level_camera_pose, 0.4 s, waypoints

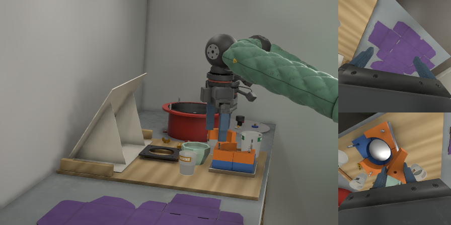R 207 431 1784, -1 100 -1, -35 -1 -94, 41. L 144 342 1426, 0 100 0, 19 0 -98, 110. Base. Camera 576, 1 21 98, 100 -7 0
R552608696499600499465499406041 L536585607500600500519500402110 B500500500

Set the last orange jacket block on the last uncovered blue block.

R570607709499600500429499430031
